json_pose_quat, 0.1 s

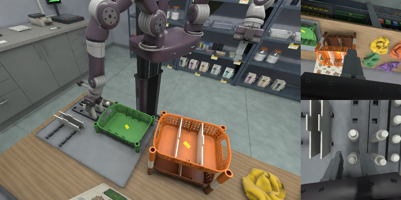R -42 -548 110, -34 -23 -91, -56 83 0, 38. L 415 -5 428, 13 -34 -93, 93 36 0, 0. Base. Camera 567 -671 680, -52 51 -68, 67 74 5
{"right": {"position": [-0.042, -0.548, 0.110], "rotation": [0.200, 0.289, -0.934, 0.063], "gripper": 0.038}, "left": {"position": [0.415, -0.005, 0.428], "rotation": [0.152, 0.557, 0.809, -0.106], "gripper": 0.000}, "base": [0.000, 0.000, 0.000]}

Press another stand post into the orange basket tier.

{"right": {"position": [-0.042, -0.547, 0.083], "rotation": [0.199, 0.289, -0.934, 0.065]}}
